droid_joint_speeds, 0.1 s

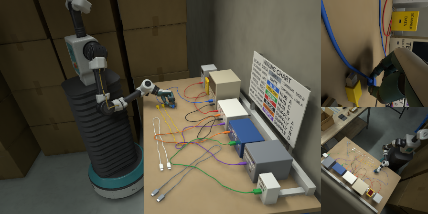R joints -17 19 115 -29 -61 2, 359 -430 853, 2 -72 -70, 100 1 1, 2, tips 10 34 124, 17 59 125, 7 44 67, -10 40 59, -21 40 53. Torso joints 370. Base. Camera -354 -1494 1658, 43 73 -53, 83 -56 -10

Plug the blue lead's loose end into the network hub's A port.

[0.01, 0.05, 0.16, 0.08, -0.16, -0.07, 1.00, -0.014, 0.001, 0.003, 0.000, 0.000, 0.000, 0.000, 0.000, -0.014, 0.000, 0.000, 0.000, -0.002, 0.004, -0.011, 0.000, 0.000, 0.000, 0.00]
